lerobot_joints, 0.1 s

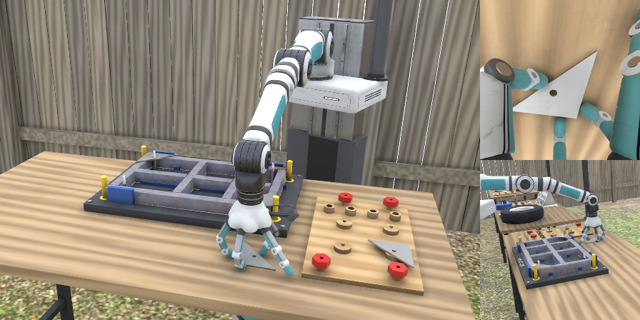R joints -18 87 29 0 65 42, 760 234 -17, 0 0 -100, 92 -40 0, 60, tips 0 -38 139, 113 -37 129, 22 30 139, -22 30 139, -111 -36 131. Torso joints 796. Base. Camera 1562 786 597, -76 -55 -35, -59 80 2
{"j1.pos": -18.3, "j2.pos": 86.5, "j3.pos": 28.6, "j4.pos": 0.3, "j5.pos": 64.8, "j6.pos": 42.0, "grip.pos": 38, "thumb_x.pos": 0.0, "thumb_y.pos": -38.2, "thumb_z.pos": 139.2, "index_x.pos": 112.8, "index_y.pos": -36.8, "index_z.pos": 129.2, "middle_x.pos": 22.3, "middle_y.pos": 30.5, "middle_z.pos": 139.4, "ring_x.pos": -22.5, "ring_y.pos": 30.4, "ring_z.pos": 139.4, "little_x.pos": -111.3, "little_y.pos": -36.2, "little_z.pos": 130.6, "t1.pos": 796.5, "forward.pos": 0.0, "left.pos": 0.0, "turn_left.pos": 0.0}

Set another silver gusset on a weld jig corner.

{"j1.pos": -18.4, "j2.pos": 87.1, "j3.pos": 28.6, "j4.pos": 0.0, "j5.pos": 64.2, "j6.pos": 42.2, "grip.pos": 33, "thumb_x.pos": 0.0, "thumb_y.pos": -33.2, "thumb_z.pos": 134.7, "index_x.pos": 112.7, "index_y.pos": -36.9, "index_z.pos": 129.3, "middle_x.pos": 19.8, "middle_y.pos": 26.9, "middle_z.pos": 134.4, "ring_x.pos": -20.0, "ring_y.pos": 26.9, "ring_z.pos": 134.4, "little_x.pos": -113.8, "little_y.pos": -36.9, "little_z.pos": 127.9, "t1.pos": 795.9, "forward.pos": 0.1, "left.pos": 0.0, "turn_left.pos": 0.0}
